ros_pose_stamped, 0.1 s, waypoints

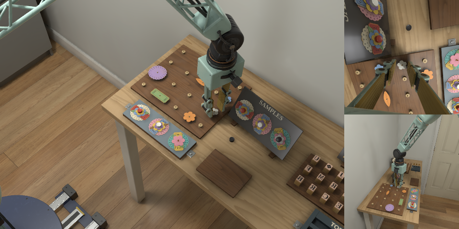R 794 -438 46, 0 0 -100, -95 31 0, 37. Base. Camera 75 -903 1185, 43 40 -81, 67 -74 -1
pose: {position: {x: 0.7943, y: -0.4382, z: 0.0465}, orientation: {x: 0.586, y: -0.811, z: -0.002, w: 0.001}}
gripper: {position: 0.0374}
base: {forward: 0.0000, left: 0.0000, turn_left: 0.000}

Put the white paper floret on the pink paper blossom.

pose: {position: {x: 0.7942, y: -0.4381, z: 0.0411}, orientation: {x: 0.586, y: -0.811, z: -0.001, w: 0.001}}
base: {forward: 0.0002, left: 0.0000, turn_left: 0.000}
